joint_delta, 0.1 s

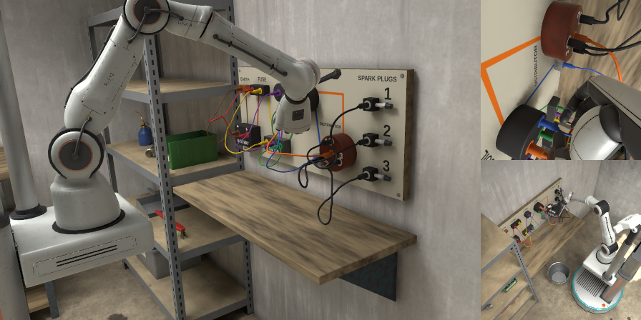R joints 17 27 94 43 76 42, 750 65 1100, 43 90 4, 9 1 -100, 7, tips 24 47 155, 25 88 157, 9 61 104, -14 57 92, -30 55 83. Torso joints 513. Base. Camera -118 -1049 1315, 49 83 -26, 85 -52 -7

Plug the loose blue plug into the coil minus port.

R500500499497501503499t500501500i500498500m500500501r500500501l501500501 B500500500
